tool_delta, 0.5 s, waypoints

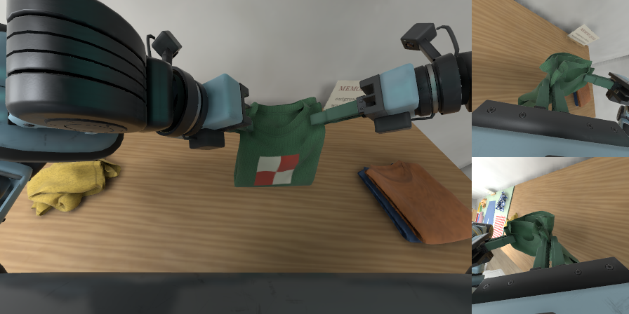R 159 191 241, -66 65 37, 75 51 43, 6. L 13 190 219, 56 66 51, 82 -50 -26, 7. Base. Head 0 52. Camera 1226, 0 79 62, 100 0 0

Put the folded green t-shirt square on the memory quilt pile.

R496499492500501499501 L495507498500501501499 B500500500 E501500
